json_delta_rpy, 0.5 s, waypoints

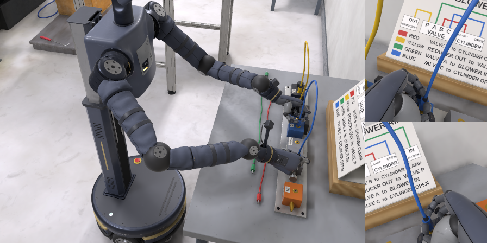R 752 -167 74, 43 71 -56, 88 -47 6, 2, tips 19 34 105, 20 58 107, 6 45 62, -10 43 56, -22 42 50. L 749 10 78, 44 -66 -61, -86 -51 -7, 3, tips 18 -34 106, 18 -58 108, 6 -45 63, -10 -43 56, -22 -42 51. Base. Camera 596 -1118 1057, -21 71 -68, 96 27 -1

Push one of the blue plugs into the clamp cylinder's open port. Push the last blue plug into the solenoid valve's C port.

{"right": {"position": {"x": -1.2, "y": -1.4, "z": -19.2}, "rotation": {"roll": -6.4, "pitch": 3.9, "yaw": -0.3}, "grip": 0.00, "thumb": {"thumb_x": 0.5, "thumb_y": 15.0, "thumb_z": -8.1}, "index": {"index_x": 1.2, "index_y": -15.3, "index_z": -9.5}, "middle": {"middle_x": 0.0, "middle_y": -0.8, "middle_z": 0.6}, "ring": {"ring_x": -0.1, "ring_y": 0.1, "ring_z": -0.4}, "little": {"little_x": 0.7, "little_y": -0.8, "little_z": 0.6}}, "left": {"position": {"x": -1.5, "y": 1.6, "z": -18.9}, "rotation": {"roll": 5.7, "pitch": 4.2, "yaw": 0.6}, "grip": 0.00, "thumb": {"thumb_x": 1.7, "thumb_y": -17.1, "thumb_z": -9.1}, "index": {"index_x": 3.7, "index_y": 17.7, "index_z": -12.2}, "middle": {"middle_x": 0.0, "middle_y": 0.0, "middle_z": -0.7}, "ring": {"ring_x": -0.1, "ring_y": -0.1, "ring_z": -0.4}, "little": {"little_x": 0.6, "little_y": 0.5, "little_z": 0.7}}}
